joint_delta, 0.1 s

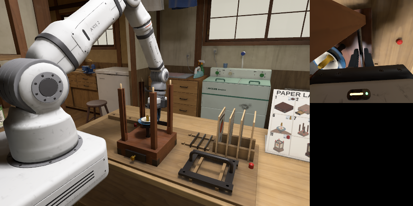R joints 3 47 102 -1 41 87, 560 -28 122, -18 0 -98, 98 1 -18, 14. Torso joints 588. Base. Camera -166 -444 482, 83 48 -30, 50 -87 -2

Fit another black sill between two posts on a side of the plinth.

hold
